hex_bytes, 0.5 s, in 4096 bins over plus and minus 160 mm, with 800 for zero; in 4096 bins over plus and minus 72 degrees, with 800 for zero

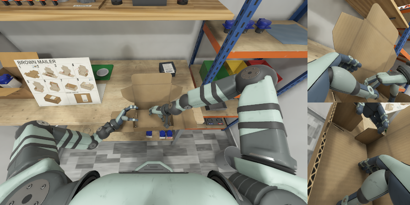R 19 629 313, 2 100 1, -86 1 52, 81, tips 13 -9 104, 18 88 105, 3 89 105, -10 89 102. L -102 559 297, 100 6 5, 3 23 -97, 60, tips 15 -4 107, 18 -76 106, 4 -78 105, -6 -81 102. Base. Head 0 56. Camera 1545, 0 83 56, 100 0 0

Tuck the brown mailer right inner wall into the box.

80A77C4B98008008000008017E780080680A7F47FE85D7EE80180F7FF7D38078078008008003B1800800800800800800800800800800800800800800800800800
